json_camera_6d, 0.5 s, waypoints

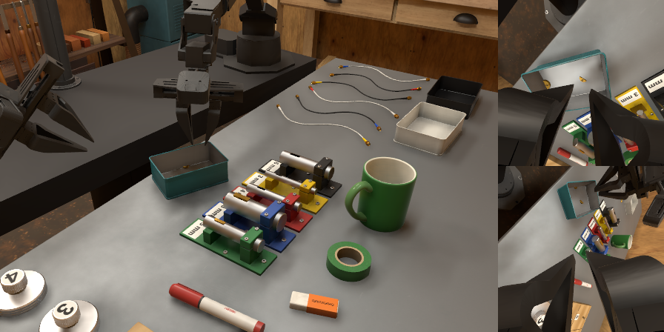R -231 -33 636, 67 46 58, 62 -78 -10, 15. L -90 -48 818, -6 90 43, 100 5 2, 21. Camera 476, 1 -84 -54
{"right": {"position": [-0.231, -0.033, 0.636], "rotation": [-0.412, -0.427, 0.805, 0.616, -0.782, -0.099], "gripper": 0.015}, "left": {"position": [-0.090, -0.048, 0.818], "rotation": [0.003, -0.433, 0.901, 0.998, 0.052, 0.022], "gripper": 0.021}}

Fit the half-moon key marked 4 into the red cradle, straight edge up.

{"right": {"position": [-0.231, -0.033, 0.636], "rotation": [-0.412, -0.427, 0.805, 0.616, -0.782, -0.099], "gripper": 0.015}, "left": {"position": [-0.089, -0.042, 0.817], "rotation": [0.324, -0.383, 0.865, 0.944, 0.190, -0.269], "gripper": 0.021}}
